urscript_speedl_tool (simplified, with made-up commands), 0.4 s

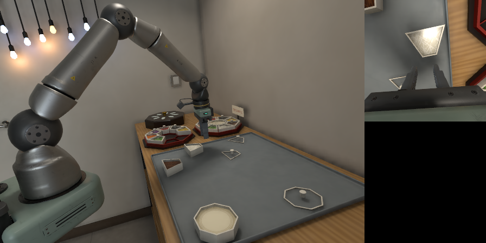R 59 302 852, 1 100 2, -17 -2 98, 34. Camera 1208, -3 26 96, 99 12 0

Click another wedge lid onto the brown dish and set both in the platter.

speedl(in_tool([-0.163, -0.151, 0.012, 0.04, 0.03, 0.66]), a=5)
rq_move(175)
